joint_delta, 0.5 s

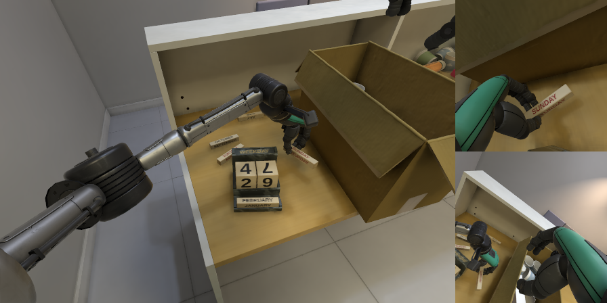R joints 102 54 -52 114 77 -75 31, 531 -116 406, 30 18 -94, 82 46 35, 52, tips 15 13 124, 23 81 126, 6 81 126, -10 40 66, -21 39 59. L joints 75 14 -59 67 56 -65 3, 653 -9 69, -4 2 -100, -76 65 5, 13, tips 16 -32 124, 24 -60 125, 7 -60 125, -10 -42 56, -22 -42 51. Torso joints 182. Base. Head 16 31. Camera 175 24 482, 70 23 -68, 27 -96 -6

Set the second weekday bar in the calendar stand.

R481495480543423531532491t500504500i500496500m500496500r500500501l500501500 L520533559520550392625487t502480492i498509497m499511495r500500500l501501501 B500500500
